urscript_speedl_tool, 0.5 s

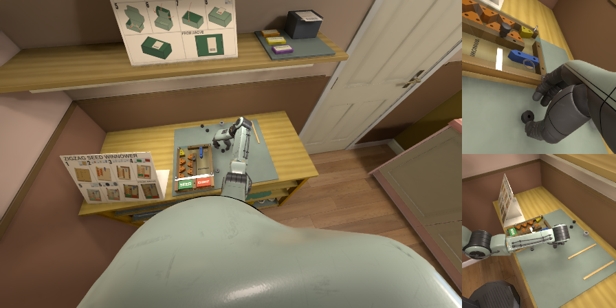R -56 818 590, 0 100 0, -93 0 36, 41, tips 20 26 149, 30 86 150, 8 87 149, -13 48 80. Base. Head -20 57. Camera 876, 0 84 55, 100 0 0

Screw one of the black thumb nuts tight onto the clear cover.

speedl(in_tool([0.000, 0.001, 0.049, 0.00, 0.00, 0.02]), a=5)
rq_move(195)
set_thumb([-0.002, 0.012, 0.001])
set_index([0.000, -0.015, 0.000])
set_middle([0.000, -0.015, 0.000])
set_ring([0.000, 0.000, 0.000])
set_base([0.000, 0.000, 0.000])
set_head([0.00, 0.00])
